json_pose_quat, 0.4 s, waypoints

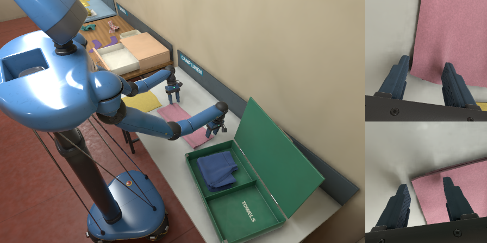R 611 -201 34, -16 13 -98, -99 -2 16, 50. L 593 201 34, -15 -40 -91, -99 -2 16, 50. Base. Camera -39 -937 1111, 37 61 -70, 83 -55 -4
{"right": {"position": [0.611, -0.201, 0.034], "rotation": [0.008, 0.706, -0.700, -0.104], "gripper": 0.050}, "left": {"position": [0.593, 0.201, 0.034], "rotation": [0.198, 0.707, -0.673, 0.086], "gripper": 0.050}, "base": [0.000, 0.000, 0.000]}

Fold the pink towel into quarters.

{"right": {"position": [0.640, -0.199, 0.035], "rotation": [-0.047, 0.713, -0.698, -0.051]}, "left": {"position": [0.621, 0.195, 0.036], "rotation": [0.089, 0.708, -0.695, 0.088]}}
